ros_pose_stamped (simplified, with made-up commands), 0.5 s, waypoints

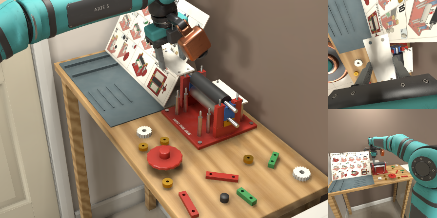R 691 44 176, 18 -1 -98, 98 -11 18, 55. Base. Camera -31 -902 837, 49 66 -57, 81 -59 0
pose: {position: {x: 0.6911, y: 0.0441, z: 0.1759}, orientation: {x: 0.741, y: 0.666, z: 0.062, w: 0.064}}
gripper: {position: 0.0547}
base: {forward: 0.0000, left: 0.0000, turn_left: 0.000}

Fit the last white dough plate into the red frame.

pose: {position: {x: 0.6951, y: -0.0432, z: 0.1356}, orientation: {x: 0.740, y: 0.666, z: 0.063, w: 0.072}}
gripper: {position: 0.0438}
base: {forward: 0.0000, left: -0.0002, turn_left: 0.000}
